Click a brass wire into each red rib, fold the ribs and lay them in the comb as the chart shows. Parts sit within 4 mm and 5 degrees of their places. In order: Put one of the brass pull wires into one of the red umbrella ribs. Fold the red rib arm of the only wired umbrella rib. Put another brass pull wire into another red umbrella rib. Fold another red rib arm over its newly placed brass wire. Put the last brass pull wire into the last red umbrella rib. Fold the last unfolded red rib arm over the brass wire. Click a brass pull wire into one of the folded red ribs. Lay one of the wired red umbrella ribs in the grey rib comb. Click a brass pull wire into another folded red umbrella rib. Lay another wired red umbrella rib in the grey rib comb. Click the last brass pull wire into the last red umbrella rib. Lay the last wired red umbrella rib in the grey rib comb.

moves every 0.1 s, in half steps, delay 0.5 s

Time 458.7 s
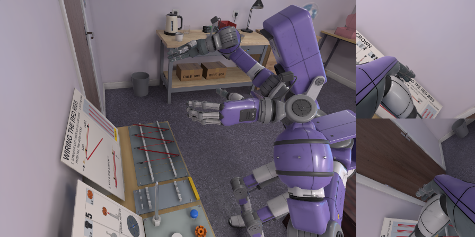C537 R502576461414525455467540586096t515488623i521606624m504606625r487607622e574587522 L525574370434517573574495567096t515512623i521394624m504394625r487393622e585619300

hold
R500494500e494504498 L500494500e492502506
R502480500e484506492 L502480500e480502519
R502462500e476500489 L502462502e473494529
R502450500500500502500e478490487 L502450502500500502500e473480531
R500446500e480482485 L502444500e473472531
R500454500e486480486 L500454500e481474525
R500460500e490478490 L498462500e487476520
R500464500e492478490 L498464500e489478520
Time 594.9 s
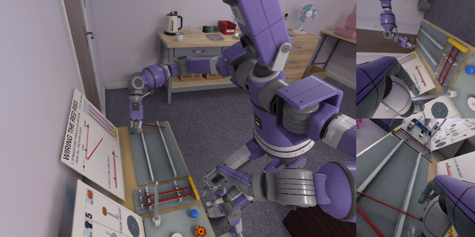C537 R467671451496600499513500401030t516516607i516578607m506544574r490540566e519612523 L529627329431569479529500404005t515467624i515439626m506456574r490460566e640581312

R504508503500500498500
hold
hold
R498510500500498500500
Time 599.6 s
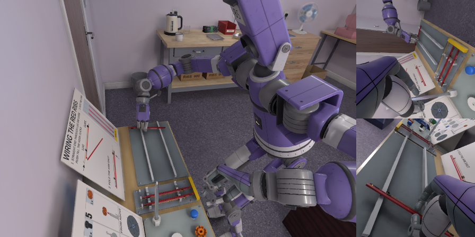C537 R470677457500600500505500400001t517535607i518558608m506543574r490540566e522613525 L529627329431569479529500404005t515467624i515439626m506456574r490460566e640581312

Rt500502500
hold
R500500500498500500500
R500498502487500494500
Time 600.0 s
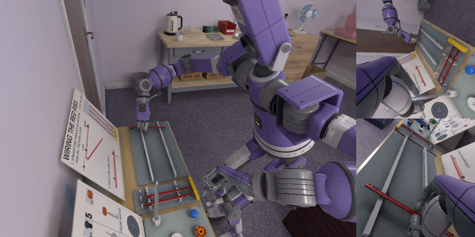C537 R470677457500600500505500400000t518535606i519557608m506543570r490540562e522613525 L529627329431569479529500404005t515467624i515439626m506456574r490460566e640581312

R499494504478500488500
R499488504472498486500
R498482502470498485500
R498478502470498485500
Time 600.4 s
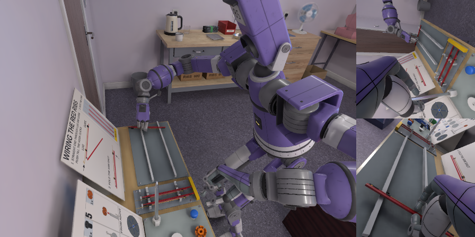C537 R470677457500600500505500400000t518536606i519557608m506543569r490541561e522613525 L529627329431569479529500404005t515467624i515439626m506456574r490460566e640581312

R500474500472498487500
R507474483483498491500
R515474458493496495500e493494495
R523482429
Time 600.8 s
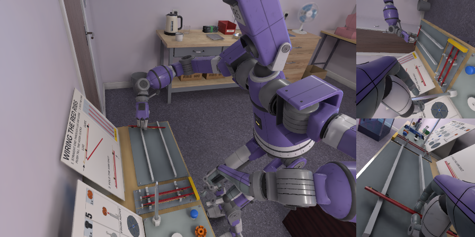C537 R470675457508598484505484401000t518536606i519557608m506543569r490541561e523616525 L529627329431569479529500404005t515467624i515439626m506456574r490460566e640581312

R530494412500494500500
R535502402500492500500
R536502398500492500500
R533500402500494500500e476510460
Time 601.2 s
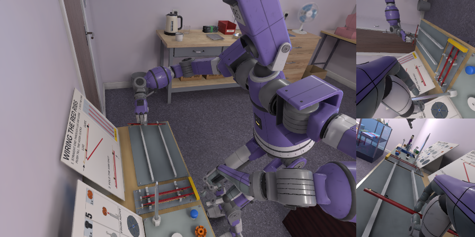C537 R471670454516594469505468405000t518536606i519557608m506543569r490541561e522617523 L529627329431569479529500404005t515467624i515439626m506456574r490460566e640581312

R536500398500494500500e473508455
R534500398500494502500e473510449
R534502400500494502500e476514444
R534500400500494500500e475512437
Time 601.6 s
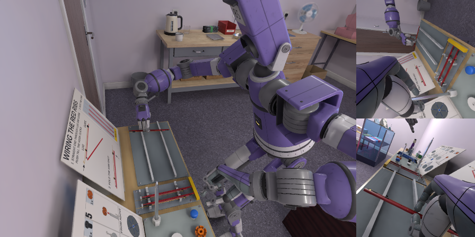C537 R478669436518594469509468406000t518536606i519557608m506543569r490541561e519620517 L529627329431569479529500404005t515467624i515439626m506456574r490460566e640581312

R535502402500494500500e476512435
R536500400498494500500e479512430
R533500402498494500500e481510426
R534498400500494500500
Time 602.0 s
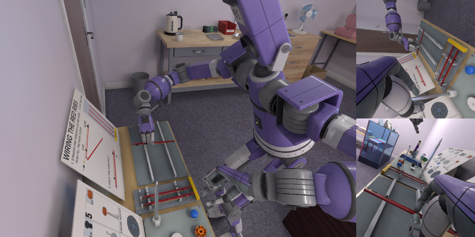C537 R485669414519594471513468406000t518536606i519557608m506543569r490541561e513622507 L529627329431569479529500404005t515467624i515439626m506456574r490460566e640581312

R533502404500494502500
R532502414500494502500
R526506427
R516516452500498500500
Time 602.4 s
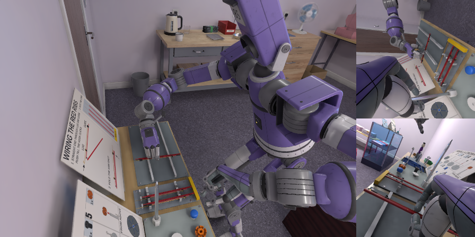C537 R492669394521594471518468407000t518536606i519557608m506543569r490541561e508624492 L529627329431569479529500404005t515467624i515439626m506456574r490460566e640581312

R508524477
R503520494
hold
R500502500
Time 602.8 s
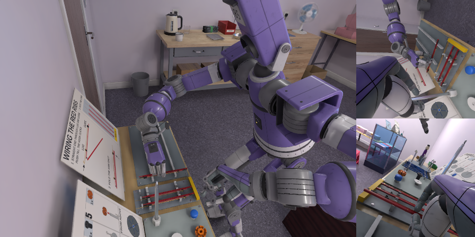C537 R499670374521594473522468408000t518536606i519557608m506543569r490541561e506626476 L529627329431569479529500404005t515467624i515439626m506456574r490460566e640581312

R500500500
hold
hold
R500504502498498502500
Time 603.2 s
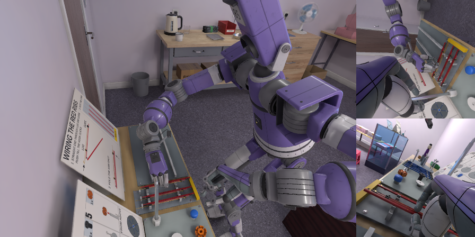C537 R500673370522594473522468408000t518536606i519557608m506543569r490541561e507628472 L529627329431569479529500404005t515467624i515439626m506456574r490460566e640581312

R498510502e500500500
R498514502
R500514500
R502516500
R500512500
R500506500
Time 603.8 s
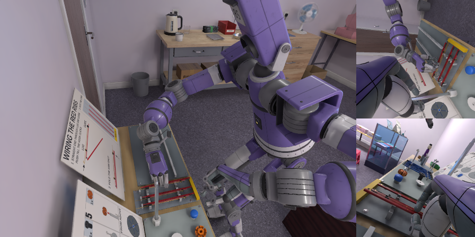C537 R500674370521594472523467408000t518536606i519557608m506543569r490541561e508628473 L529627329431569479529500404005t515467624i515439626m506456574r490460566e640581312

hold
R500500500
hold
hold
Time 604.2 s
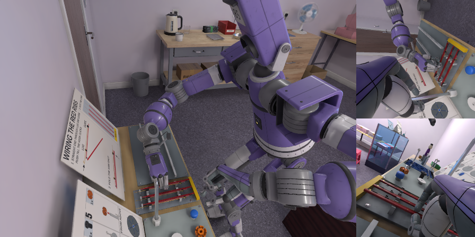C537 R500677370521594472523467408000t518536606i519557608m506543569r490541561e508629472 L529627329431569479529500404005t515467624i515439626m506456574r490460566e640581312

Rt500501500i500499500
Rt500499500i500501500
Rt500498500i500502500
Rt500497501i500502500
Rt500497500i500503500
Ri499504500m500500502r500499502
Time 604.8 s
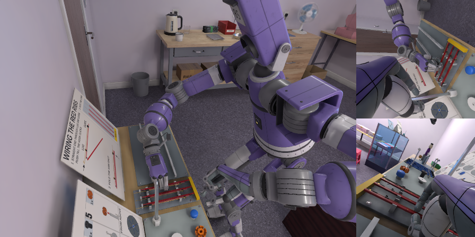C537 R500677370521594472523467408000t518536606i519557608m506543569r490541561e508629472 L529627329431569479529500404005t515467624i515439626m506456574r490460566e640581312

Rm500500504r500499504
Rt500499500m500500504
Rr500500503
Rm500500502
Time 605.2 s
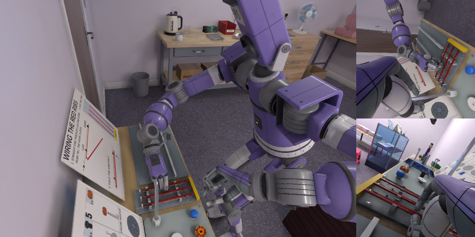C537 R500677370521594472523467408002t518534606i519559608m506543569r490541561e508629472 L529627329431569479529500404005t515467624i515439626m506456574r490460566e640581312

hold
hold
R500498500
R500494500
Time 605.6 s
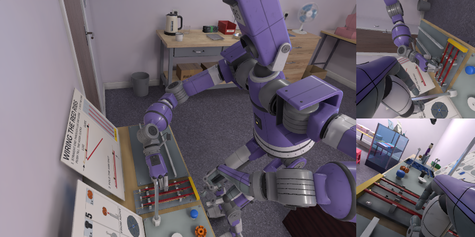C537 R500677370521594472523467408006t518532606i518563608m506543573r490540565e508629472 L529627329431569479529500404005t515467624i515439626m506456574r490460566e640581312

R500486500
R500480500
R500470500
R500464500
R500474500
hold
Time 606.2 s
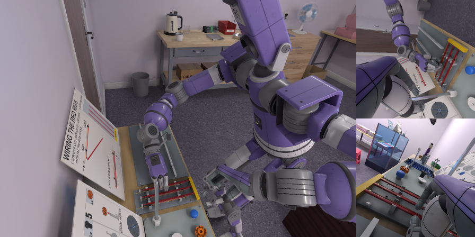C537 R500677370521594472523467408006t518532606i518563608m506543574r490540566e508629472 L529627329431569479529500404005t515467624i515439626m506456574r490460566e640581312

hold
hold
R496472516t500494501i500505499
R492444535500500502500t499489501i499511500
